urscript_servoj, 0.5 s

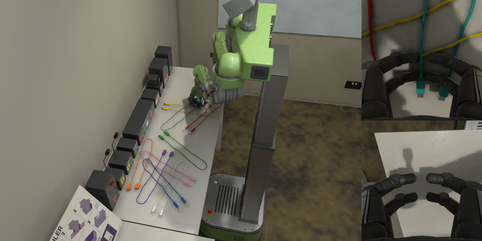R joints 69 -11 62 49 137 124 -23, 232 -600 924, 0 0 -100, -1 100 0, 14, tips 18 -15 131, 18 15 130, -18 15 130, -18 -15 131. L joints -67 43 2 33 140 104 12, 313 -275 851, 6 16 -98, 92 -40 -1, 14, tips 18 15 131, 18 -15 130, -18 -15 130, -18 14 130. Torso joints 819. Base. Camera -8 1261 2249, 20 -69 -70, -97 -24 -4
servoj([1.2095, -0.1958, 1.0867, 0.8471, 2.3890, 2.1581, -0.3991]) # right
rq_move(227) # right
set_thumb([0.018, -0.015, 0.131]) # right
set_index([0.018, 0.015, 0.130]) # right
set_middle([-0.018, 0.015, 0.130]) # right
set_ring([-0.018, -0.015, 0.131]) # right
servoj([-1.1713, 0.7586, 0.0432, 0.5829, 2.4452, 1.8233, 0.2056]) # left
rq_move(227) # left
set_thumb([0.018, 0.015, 0.131]) # left
set_index([0.018, -0.015, 0.130]) # left
set_middle([-0.018, -0.015, 0.130]) # left
set_ring([-0.018, 0.014, 0.130]) # left
set_torso([0.819])
set_base([0.000, 0.000, 0.0000])

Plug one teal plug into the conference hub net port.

servoj([1.2096, -0.1949, 1.0864, 0.8464, 2.3890, 2.1584, -0.3993]) # right
set_index([0.018, 0.015, 0.131]) # right
set_middle([-0.018, 0.015, 0.131]) # right
servoj([-1.1697, 0.7372, 0.0579, 0.6003, 2.4388, 1.8374, 0.1962]) # left
set_thumb([0.018, 0.015, 0.130]) # left
set_index([0.018, -0.015, 0.131]) # left
set_middle([-0.018, -0.015, 0.131]) # left
set_ring([-0.018, 0.015, 0.130]) # left
set_base([0.000, 0.000, -0.0002])
